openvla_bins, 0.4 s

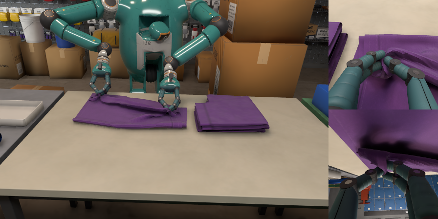R -304 -81 1188, -2 94 -35, 100 2 -1, 0, tips 0 -7 142, 12 7 144, -12 5 144. L 21 -8 1081, -4 88 -47, -100 -4 2, 0, tips 0 9 146, 12 -4 148, -12 -8 145. Base. Camera 533, 3 -89 -46

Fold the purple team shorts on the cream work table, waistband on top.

127 132 145 131 128 127 0 128 128 128 128 127 128 128 128 128 129 130 135 128 127 128 0 128 124 124 128 132 126 128 131 125 128 128 128
